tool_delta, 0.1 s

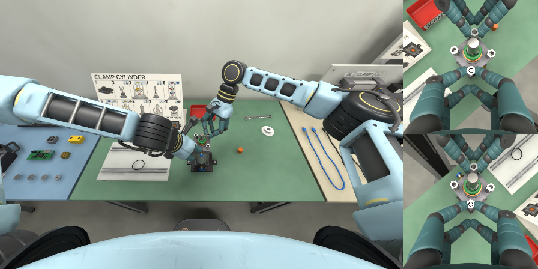R 37 429 318, -29 89 -35, -76 1 66, 7, tips 19 -11 130, 19 12 130, -19 5 128, -19 -5 128. L -37 431 243, 29 90 33, 75 0 -66, 7, tips 19 12 130, 19 -11 130, -19 -6 128, -19 5 128. Base. Head 0 54. Camera 622, 0 81 58, 100 0 0

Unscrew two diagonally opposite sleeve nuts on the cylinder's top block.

R502509501524500451493t500507497i500488495m500491496r500509496 L502510501525502450493t500493497i500512495m500509496r500491496 B500500500
